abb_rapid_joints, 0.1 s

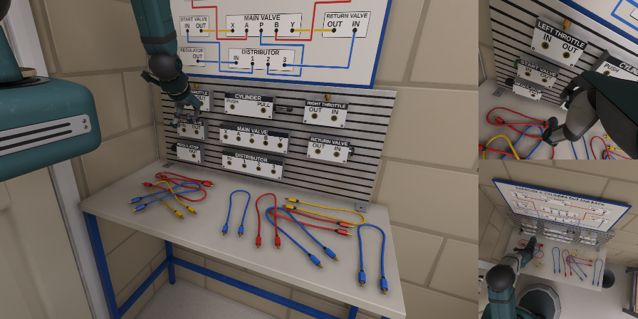R joints -12 43 120 -23 26, 573 135 233, 5 28 -96, 99 -16 0, 27, tips 16 17 107, 16 75 108, 6 44 75. Torso joints 787. Camera -62 -390 466, 82 42 -39, 46 -89 2
MoveAbsJ [-11.6,42.5,120.4,-23.1,26.4], vmax, fine, tool0;
g_MoveTo 27.2;
Set_thumb [15.8,17.2,106.9];
Set_index [16.2,74.9,107.9];
Set_middle [6.3,43.8,74.6];
Set_torso [787.5];

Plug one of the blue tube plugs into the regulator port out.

MoveAbsJ [-8.9,51.1,118.3,-30.4,28.8], vmax, fine, tool0;
g_MoveTo 20.6;
Set_thumb [16.8,22.2,106.9];
Set_index [17.2,69.9,107.9];
Set_middle [6.3,43.9,74.7];
